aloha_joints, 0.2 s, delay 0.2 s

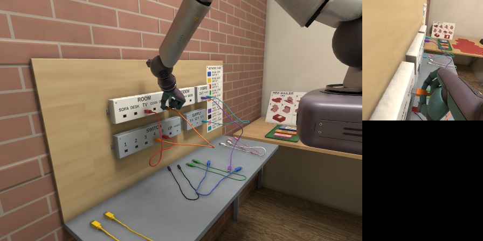R joints -14 52 -14 85 128 -40 -22, 673 -82 1112, 50 -5 -86, -17 -98 -4, 3, tips 15 35 106, 18 59 110, 6 45 63, -10 43 56, -22 42 51. Torso joints 908. Base. Camera 81 568 1278, 61 -76 -24, -79 -62 -4
[-0.239, 0.914, -0.237, 1.479, 2.227, -0.706, -0.387, 0.03, 0.015, 0.035, 0.106, 0.018, 0.059, 0.110, 0.006, 0.045, 0.063, -0.010, 0.043, 0.056, -0.022, 0.042, 0.051, 0.908, 0.000, 0.000, 0.000]

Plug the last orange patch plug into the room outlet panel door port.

[-0.234, 0.935, -0.212, 1.419, 2.267, -0.810, -0.435, 0.00, 0.021, 0.060, 0.088, 0.025, 0.032, 0.087, 0.006, 0.045, 0.063, -0.010, 0.043, 0.056, -0.021, 0.042, 0.051, 0.908, 0.000, 0.000, -0.001]
